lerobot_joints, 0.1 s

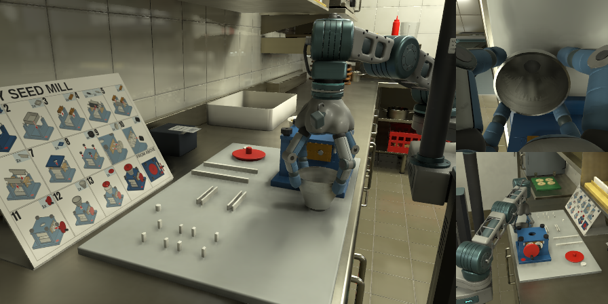R joints -59 -88 64 26 -42 90 143, -314 387 936, 0 0 -100, 71 71 0, 91, tips 0 -55 158, 55 0 157, 0 55 158, -55 0 158. Torso joints 569. Base. Camera -1016 297 1199, 88 37 -30, 39 -92 1
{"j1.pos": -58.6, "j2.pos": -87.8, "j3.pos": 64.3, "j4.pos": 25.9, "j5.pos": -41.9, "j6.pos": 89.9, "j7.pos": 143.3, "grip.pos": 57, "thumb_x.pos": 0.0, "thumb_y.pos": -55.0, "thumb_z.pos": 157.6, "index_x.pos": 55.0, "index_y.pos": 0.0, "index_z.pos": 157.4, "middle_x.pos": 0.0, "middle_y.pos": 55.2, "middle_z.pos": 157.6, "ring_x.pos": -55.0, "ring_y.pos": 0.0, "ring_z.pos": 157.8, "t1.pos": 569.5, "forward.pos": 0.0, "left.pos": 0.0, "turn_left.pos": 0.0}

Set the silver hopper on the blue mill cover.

{"j1.pos": -58.7, "j2.pos": -87.7, "j3.pos": 64.1, "j4.pos": 26.0, "j5.pos": -41.9, "j6.pos": 89.9, "j7.pos": 143.2, "grip.pos": 47, "thumb_x.pos": 0.0, "thumb_y.pos": -39.5, "thumb_z.pos": 154.8, "index_x.pos": 29.6, "index_y.pos": 0.0, "index_z.pos": 152.4, "middle_x.pos": 0.0, "middle_y.pos": 28.7, "middle_z.pos": 152.6, "ring_x.pos": -29.4, "ring_y.pos": 0.0, "ring_z.pos": 152.8, "t1.pos": 569.5, "forward.pos": -0.1, "left.pos": 0.0, "turn_left.pos": 0.0}
